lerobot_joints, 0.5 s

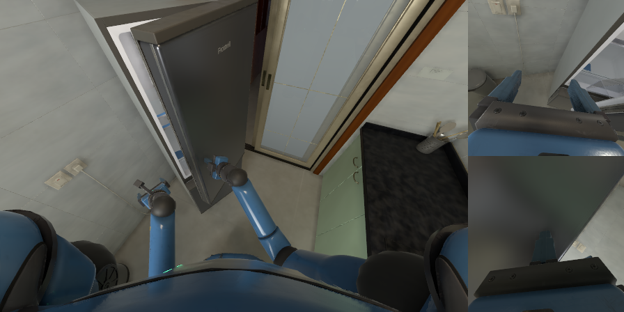R joints -35 6 110 11 -52 -65, 534 139 311, 65 63 -43, -66 18 -73, 0. L joints 8 -23 135 -35 -68 -140, 402 380 270, 55 61 -57, 74 -67 0, 94. Torso joints 827. Base. Head 2 53. Camera 104 2 915, 61 2 -80, 3 -100 0
{"right_j1.pos": -34.6, "right_j2.pos": 5.8, "right_j3.pos": 109.8, "right_j4.pos": 11.1, "right_j5.pos": -51.7, "right_j6.pos": -64.9, "right_grip.pos": 0, "left_j1.pos": 8.0, "left_j2.pos": -22.9, "left_j3.pos": 135.0, "left_j4.pos": -34.5, "left_j5.pos": -68.3, "left_j6.pos": -140.3, "left_grip.pos": 100, "t1.pos": 826.5, "forward.pos": 0.0, "left.pos": 0.0, "turn_left.pos": 0.0, "pan.pos": 1.6, "tilt.pos": 52.7}

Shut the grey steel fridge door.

{"right_j1.pos": -42.6, "right_j2.pos": 20.0, "right_j3.pos": 91.1, "right_j4.pos": -1.3, "right_j5.pos": -47.7, "right_j6.pos": -54.6, "right_grip.pos": 0, "left_j1.pos": 8.1, "left_j2.pos": -22.9, "left_j3.pos": 135.0, "left_j4.pos": -34.4, "left_j5.pos": -68.2, "left_j6.pos": -140.3, "left_grip.pos": 100, "t1.pos": 826.5, "forward.pos": 0.1, "left.pos": 0.0, "turn_left.pos": 0.0, "pan.pos": 1.7, "tilt.pos": 52.7}
